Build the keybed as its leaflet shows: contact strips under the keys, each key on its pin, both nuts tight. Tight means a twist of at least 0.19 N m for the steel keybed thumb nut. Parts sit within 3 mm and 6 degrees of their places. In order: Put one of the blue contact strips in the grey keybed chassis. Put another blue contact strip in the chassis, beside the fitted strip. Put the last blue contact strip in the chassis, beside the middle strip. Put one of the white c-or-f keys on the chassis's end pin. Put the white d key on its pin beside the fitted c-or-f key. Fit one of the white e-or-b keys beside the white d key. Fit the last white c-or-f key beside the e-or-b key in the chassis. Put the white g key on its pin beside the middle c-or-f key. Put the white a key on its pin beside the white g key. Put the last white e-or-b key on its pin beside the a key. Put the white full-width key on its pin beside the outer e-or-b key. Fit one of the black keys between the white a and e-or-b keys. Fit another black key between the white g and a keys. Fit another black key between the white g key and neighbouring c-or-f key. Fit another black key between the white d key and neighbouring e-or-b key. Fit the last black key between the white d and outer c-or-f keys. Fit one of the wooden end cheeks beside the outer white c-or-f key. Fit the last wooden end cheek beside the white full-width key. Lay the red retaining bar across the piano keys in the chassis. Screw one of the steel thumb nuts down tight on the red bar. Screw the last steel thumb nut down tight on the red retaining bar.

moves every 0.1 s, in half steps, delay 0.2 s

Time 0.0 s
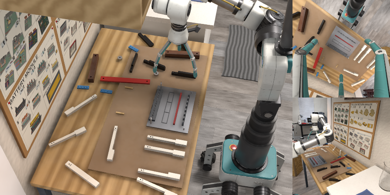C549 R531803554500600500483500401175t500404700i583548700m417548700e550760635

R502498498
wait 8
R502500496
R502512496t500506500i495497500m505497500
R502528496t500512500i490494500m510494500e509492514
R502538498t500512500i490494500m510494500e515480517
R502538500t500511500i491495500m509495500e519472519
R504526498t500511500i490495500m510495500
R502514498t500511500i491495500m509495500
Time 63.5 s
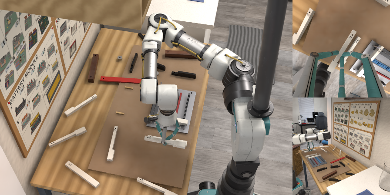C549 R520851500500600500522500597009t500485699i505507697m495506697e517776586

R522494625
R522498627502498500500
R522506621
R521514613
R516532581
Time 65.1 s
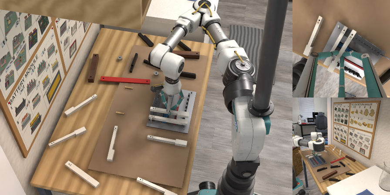C549 R526858536499600498521502598009t500485699i505507697m495507697e564786617

R500508498
R502512498
R502516498
R502514496
R502510498t500509497i495494497m505494497
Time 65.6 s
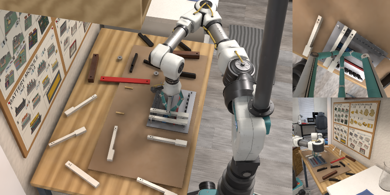C549 R526861536499600497521503598009t500485699i505507697m495507697e565787618

Rt500503499i498498499m502498499
Rt500499500i501500500m499500500
Rt500499500i501501500m499501500
Rt500499500i502501500m498501500
Rt500498500i502501500m498501500
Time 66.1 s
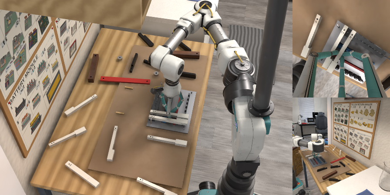C549 R526862536499600497521503598012t500483700i506507697m494507697e565788618

Rt500496500i506502501m494502501
Ri507502501m492502501
Rt500499500i507501502m493502502
Rt500501500i505501501m495501501
hold
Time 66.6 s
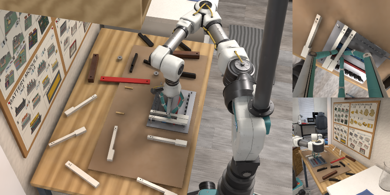C549 R526862536499600497521503598024t500479700i514510699m486510699e565788618

Ri502500500
Rm499500500
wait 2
R502476492
R499456482t500499500e490484498
R494446454502504502500e447470483
R490454422502506502500
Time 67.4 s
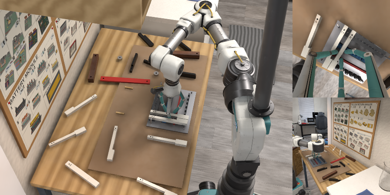C549 R526861536499600497522504598027t500480700i517510699m483510699e564787617

R485470395502508502500
R482484377502508502500
R482494371502508502500e347472405
R482496369502508502500e357470393
R482498371502508502500e372472386
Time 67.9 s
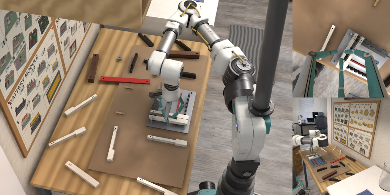C549 R522853518498600498526502597028t500479700i517510699m483510699e535779603

R482498369500508502500
R482498369500508504500
R482498369500508504500
R484498371500508504500
R484498371500508504500e438490371
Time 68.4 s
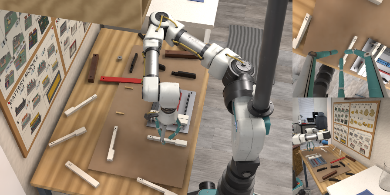C549 R518853490496600500532501595028t500479700i517510699m483510699e509774574

R482498371500508504500e450488368
R482500371502508504500e458490370
R482504375502508502500e468496375
R484512385500508502500
R488528414
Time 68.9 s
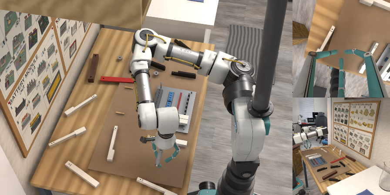C549 R514853462494600502537500593028t500479700i517510699m483510699e497772543

R494540448498504504500
R499534478
R500518492
hold
R502500498500500500500
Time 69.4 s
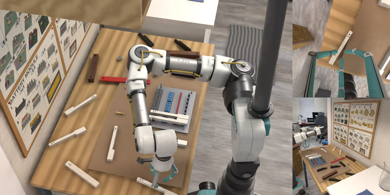C549 R511860448493600503541500591028t500479700i517510699m483510699e495775531

hold
R502500498
R502512498
R500526500
R500538500
R498542500
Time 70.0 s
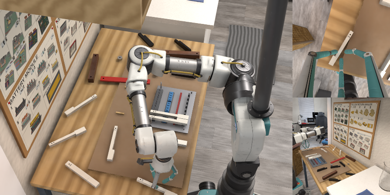C549 R511861448493600503541500591028t500479700i517510699m483510699e495776531

R500536500
R500530498
hold
R502508498
hold
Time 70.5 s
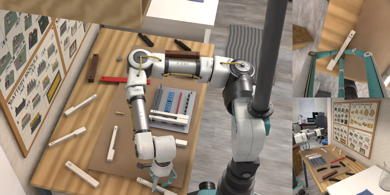C549 R511869449493600503541500591028t500479700i517510699m483510699e494780531

Rt500503500i498499500m502499500
Rt500509500i496498500m507496500
Rt500505500m504498500
Rt500505500i496498500m504497500
Rt500500499i496497500m504497500
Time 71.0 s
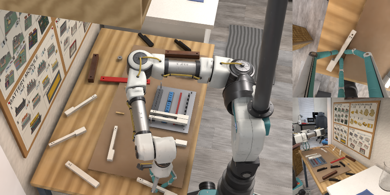C549 R511870449493600503541500591020t500485700i515509699m487508699e494781531

Rt500502499i499499499m501498499
Rt500507498i495496498m505496498
Rt500512497i491494496m509494496
Rt500513496i489492495m512492495
Rm510491495
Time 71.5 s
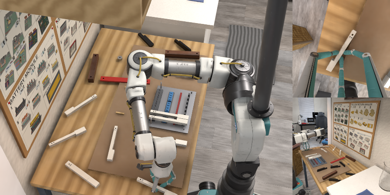C549 R511870449493600503541500591015t500486699i511508699m489508699e494781531

R502494498i496492498m504491497
R502478498t500511496i498492498m501491498
R502456500
R502434502i498491498m501490498
R504418508
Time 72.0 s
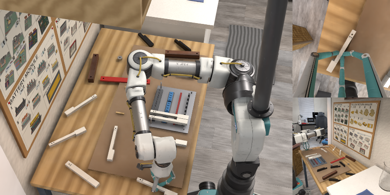C549 R511868449493600503541500591009t500486699i507507697m495507697e494779531

R507418530500498500500t500512496i499491499m500490499
R511426556500496498500
R518450587500494498500i493494497m507494497
R521472607500494496500e530486615
R524490619502494496500e536496624
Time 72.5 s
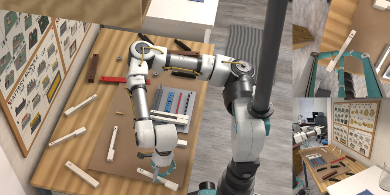C549 R512852457493600502539501592008t500485699i506506697m494506698e497771541

R524496623502492496500
R524498623502492496500
R524498623500492498500
R526498623500492498500
R526498623502492498500
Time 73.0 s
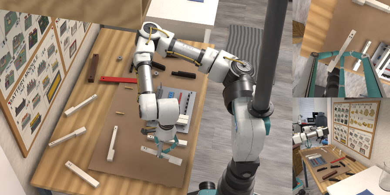C549 R516850481495600501534500594008t500486699i506507697m495507697e507772570

R524498623502492496500i494493497m506492497
R524498623502494496500e620520628
R524498623502492496500
R526498623502492498500
R526498623502492498500
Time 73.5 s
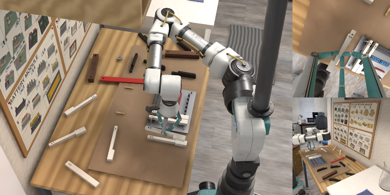C549 R521851508497600501529500596008t500486699i506506697m495507697e529777598

R526500623500492496500
R524506617500494496500
R521516607502494496500
R516530575502496498500
R510540544
